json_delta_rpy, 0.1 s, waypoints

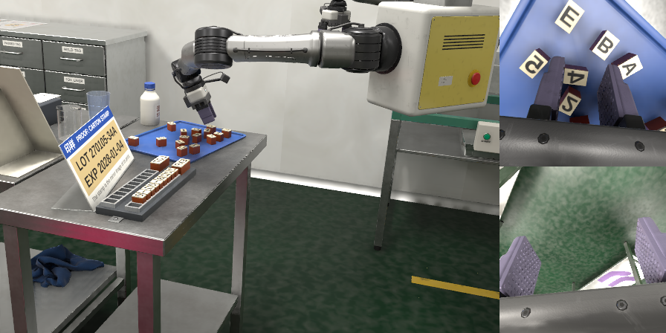R 562 -109 302, 0 0 -100, 0 -100 0, 94. L 515 416 75, -25 -37 -90, -83 55 1, 35. Base. Camera -1077 1242 572, 80 -50 -35, -51 -86 5

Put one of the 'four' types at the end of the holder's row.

{"right": {"position": {"x": -1.0, "y": 0.6, "z": -0.5}, "rotation": {"roll": 0.1, "pitch": 0.1, "yaw": 0.0}}, "left": {"position": {"x": 3.1, "y": -1.3, "z": -8.9}, "rotation": {"roll": 0.2, "pitch": -0.4, "yaw": 0.5}}, "base": {"forward": 0.0, "left": -0.1, "turn_left": 0.0}}
